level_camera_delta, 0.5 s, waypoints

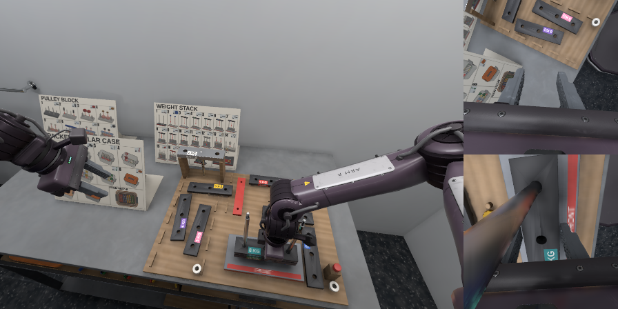R 122 662 248, 2 100 9, -15 9 -99, 52. L -322 403 308, 30 92 23, 22 17 -96, 45. Base. Camera 760, 0 70 72, 100 0 0

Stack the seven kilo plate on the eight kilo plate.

R500465500500500500505 L500500500500500500500 B500500500
